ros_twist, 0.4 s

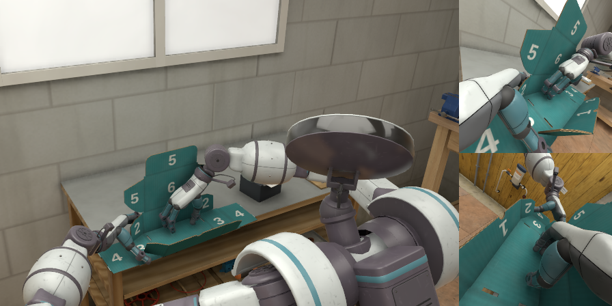R 757 45 844, 12 2 -99, 0 100 2, 59, tips 21 18 153, 30 97 155, 5 98 155. L 734 183 842, -24 -78 -57, -92 38 -13, 119, tips 21 29 143, 30 -146 143, 6 -137 150. Base. Camera -423 693 1784, 73 -51 -45, -55 -83 5

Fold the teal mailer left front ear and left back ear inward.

right_twist: {linear: {x: -0.002, y: -0.001, z: 0.001}, angular: {x: -0.01, y: -0.10, z: 0.00}}
right_gripper: {position: 0.064}
right_thumb: {thumb_x: 0.001, thumb_y: -0.002, thumb_z: 0.000}
right_index: {index_x: 0.000, index_y: 0.000, index_z: 0.000}
right_middle: {middle_x: 0.000, middle_y: 0.000, middle_z: 0.000}
left_twist: {linear: {x: -0.005, y: 0.000, z: 0.000}, angular: {x: 0.00, y: 0.00, z: 0.01}}
left_gripper: {position: 0.119}
left_thumb: {thumb_x: 0.004, thumb_y: 0.019, thumb_z: -0.022}
left_index: {index_x: 0.000, index_y: -0.027, index_z: -0.028}
left_middle: {middle_x: -0.001, middle_y: -0.036, middle_z: -0.030}
cmd_vel: {linear: {x: 0.000, y: 0.000}, angular: {z: 0.000}}
